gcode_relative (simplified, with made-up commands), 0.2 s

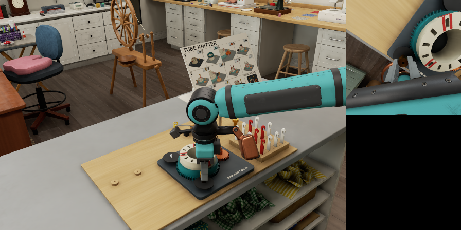R 472 312 73, 0 0 -100, 75 -66 0, 23. Camera -82 839 674, 71 -54 -46, -63 -78 -5

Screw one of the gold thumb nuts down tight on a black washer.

G91 G1 X-0.1 Y-0.4 Z-0.1 A0.1 B-0.1 C5.7 S17.9
